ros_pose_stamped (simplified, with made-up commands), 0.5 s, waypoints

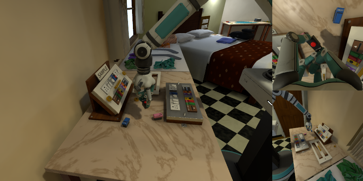R 618 -2 891, 1 0 -100, 49 -87 0, 35, tips 0 -45 147, -20 7 90, 9 13 147, -9 13 147, 14 4 117. Base. Camera 541 583 1294, 17 -84 -51, -99 -17 -5
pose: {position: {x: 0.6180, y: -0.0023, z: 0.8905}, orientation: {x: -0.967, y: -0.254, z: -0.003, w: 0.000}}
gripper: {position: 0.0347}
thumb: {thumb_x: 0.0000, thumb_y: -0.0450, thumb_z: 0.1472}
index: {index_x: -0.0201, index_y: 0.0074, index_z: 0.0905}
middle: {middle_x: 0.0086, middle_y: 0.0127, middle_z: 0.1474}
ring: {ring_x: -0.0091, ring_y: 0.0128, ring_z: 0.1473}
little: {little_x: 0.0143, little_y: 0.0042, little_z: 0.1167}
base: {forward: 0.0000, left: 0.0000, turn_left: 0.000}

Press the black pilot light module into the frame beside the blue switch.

pose: {position: {x: 0.5260, y: -0.1299, z: 0.8901}, orientation: {x: -0.825, y: -0.566, z: 0.000, w: -0.002}}
gripper: {position: 0.0198}
thumb: {thumb_x: 0.0000, thumb_y: -0.0304, thumb_z: 0.1431}
index: {index_x: -0.0196, index_y: 0.0067, index_z: 0.0928}
middle: {middle_x: 0.0076, middle_y: 0.0037, middle_z: 0.1435}
ring: {ring_x: -0.0083, ring_y: 0.0034, ring_z: 0.1434}
little: {little_x: 0.0173, little_y: 0.0061, little_z: 0.1132}
base: {forward: 0.0001, left: 0.0000, turn_left: 0.000}
